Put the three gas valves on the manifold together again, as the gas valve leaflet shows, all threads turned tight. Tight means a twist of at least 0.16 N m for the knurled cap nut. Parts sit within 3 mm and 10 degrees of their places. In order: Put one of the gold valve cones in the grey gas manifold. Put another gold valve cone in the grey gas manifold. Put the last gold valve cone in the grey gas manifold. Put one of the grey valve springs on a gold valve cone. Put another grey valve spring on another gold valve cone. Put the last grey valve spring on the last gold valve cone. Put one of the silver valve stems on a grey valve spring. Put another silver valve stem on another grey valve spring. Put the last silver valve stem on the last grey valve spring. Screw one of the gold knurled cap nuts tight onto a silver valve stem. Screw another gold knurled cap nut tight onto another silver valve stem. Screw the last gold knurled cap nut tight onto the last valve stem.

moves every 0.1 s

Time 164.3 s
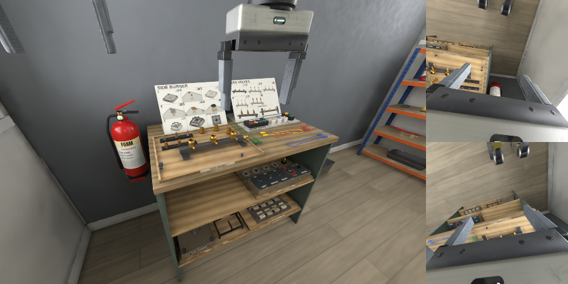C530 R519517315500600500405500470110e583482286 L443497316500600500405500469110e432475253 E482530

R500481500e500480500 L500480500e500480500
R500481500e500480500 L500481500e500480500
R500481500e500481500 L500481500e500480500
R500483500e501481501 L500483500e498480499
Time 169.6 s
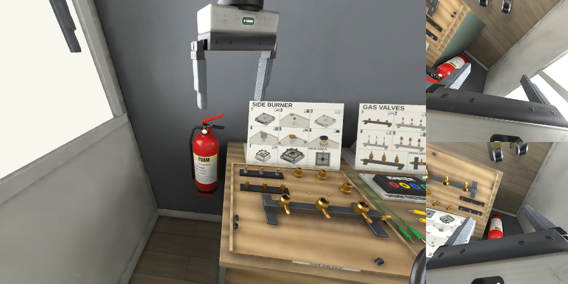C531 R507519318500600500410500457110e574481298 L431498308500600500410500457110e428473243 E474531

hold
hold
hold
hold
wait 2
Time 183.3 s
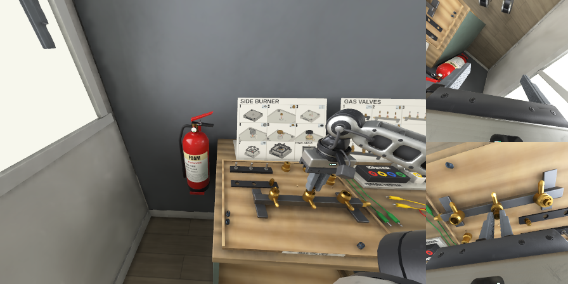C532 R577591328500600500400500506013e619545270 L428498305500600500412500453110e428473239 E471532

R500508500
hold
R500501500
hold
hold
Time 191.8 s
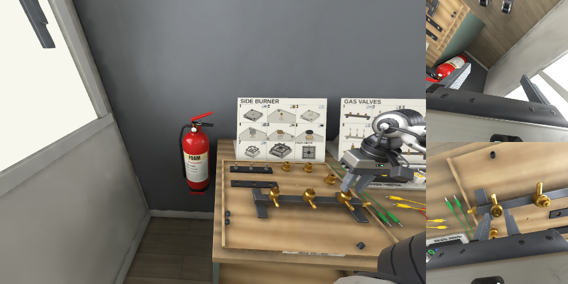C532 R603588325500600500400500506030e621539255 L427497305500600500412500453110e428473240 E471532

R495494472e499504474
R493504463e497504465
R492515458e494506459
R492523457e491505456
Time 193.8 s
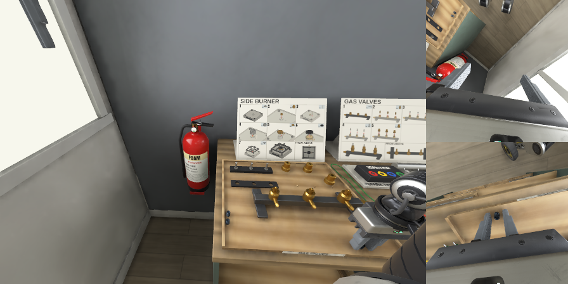C532 R598610296500600500400500506025e617531231 L427497305500600500412500453110e428473239 E471532

R500502500
hold
hold
R500500500500500500484
hold
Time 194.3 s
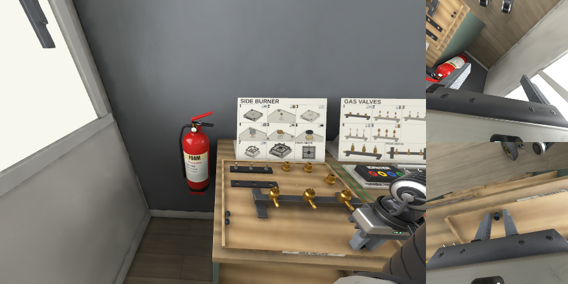C532 R598610296500600500400500506017e617531231 L428497305500600500412500453110e428473240 E471532

hold
hold
hold
R500500500500500500497
R500500500500500500507
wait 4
R500494501
R501487504e500489505
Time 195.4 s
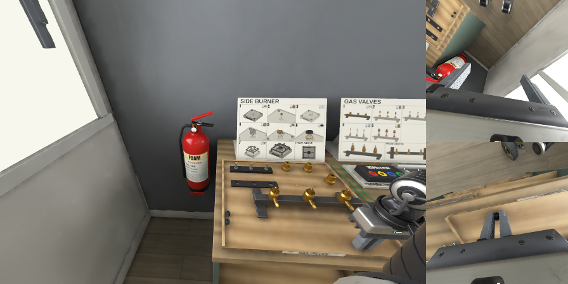C532 R598609296500600500400500506011e617531231 L428497305500600500412500453110e428473240 E471532

R502481512e502485512
R504476520
R506471528
R507469534
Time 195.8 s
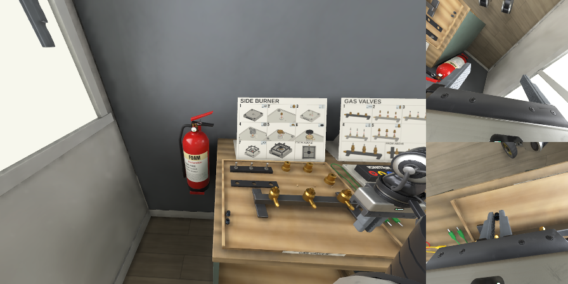C532 R599598305500600500400500506011e619526237 L428497305500600500412500453110e428473240 E471532

R507470537
R508472537
R507479533e503505529
R506487528
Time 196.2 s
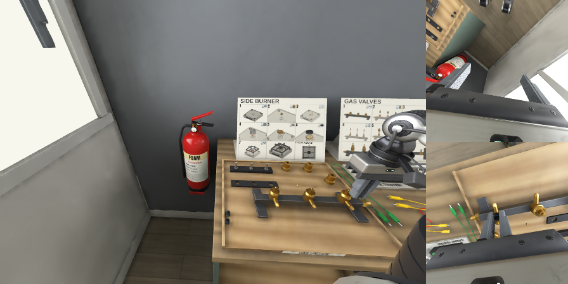C532 R603587320500600500400500506011e621527251 L428498305500600500412500453110e428473239 E471532

R504496520
R502503511
R501504504
hold
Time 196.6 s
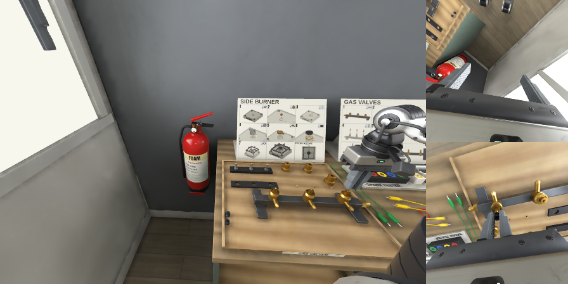C532 R604587326500600500400500506011e621528256 L427498305500600500412500452110e427473239 E471532

R500500500
hold
hold
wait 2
R500506500
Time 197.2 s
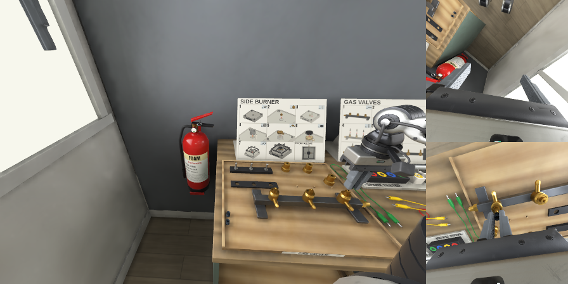C532 R604587326500600500400500506011e621528256 L428498305500600500412500453110e427473239 E471532

R500510500
R501510500
R500508500
hold
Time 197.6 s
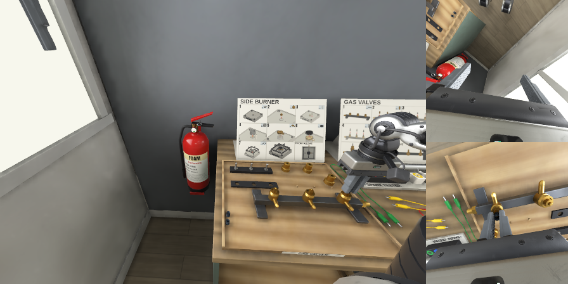C532 R604591326500600500400500506011e621528257 L428498305500600500412500453110e427473239 E471532

R500501500
hold
hold
R500500500500500500514
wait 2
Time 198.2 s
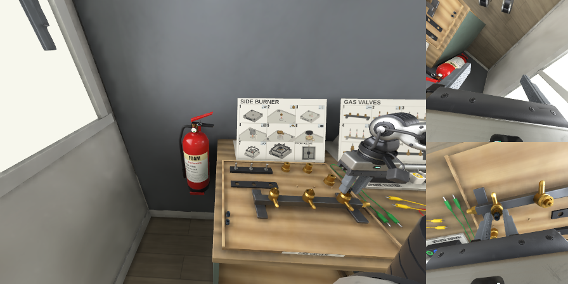C532 R604591326500600500400500506025e621528257 L428498305500600500412500453110e427473239 E471532

hold
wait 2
R499493500
R497486500
R488483498
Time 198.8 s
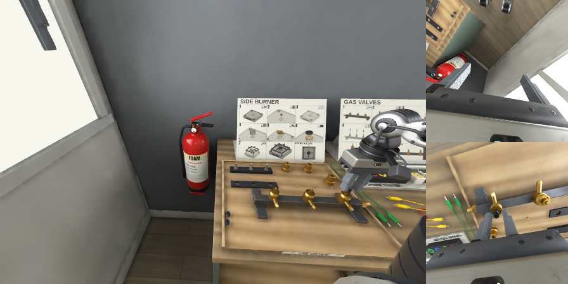C532 R603588326500600500400500506025e621528256 L428498305500600500412500453110e427473239 E471532

R478483496
R465488495e500502506
R455493494e499505514
R451498493e499503517
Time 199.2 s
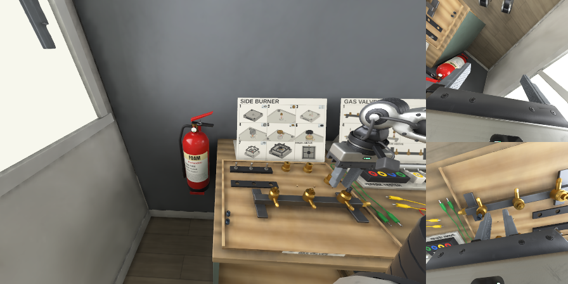C532 R589582324500600500400500506025e621528260 L428497305500600500412500453110e428473240 E471532

R450503492e497502523
R450506492e496503527
R450508493e494504532
R450509493e491506537
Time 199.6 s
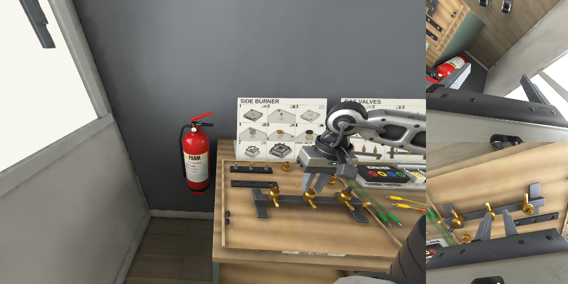C532 R567584321501600500400501506025e619529272 L428497305500600500412500453110e428473240 E471532

R450510492
R450512493
R451513493
R451513493
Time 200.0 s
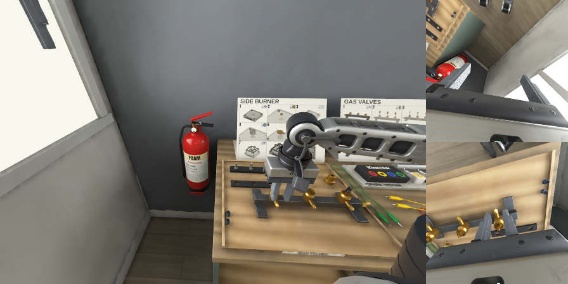C532 R547589318501600500400501506025e611533291 L428498305500600500412500453110e428473239 E471532

R451514493
R452516493
R453517493
R457518493e459513532
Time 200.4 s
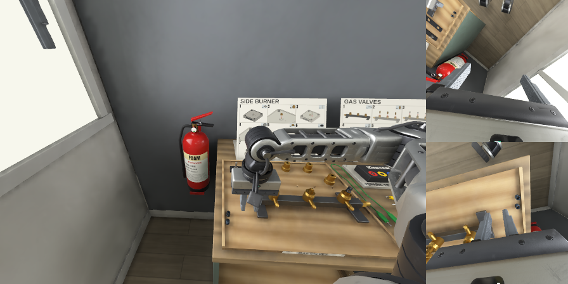C532 R523597315501600500400501506025e595541311 L428498305500600500412500453110e428473239 E471532

R463518494
R474515496
R485513498
R494507499
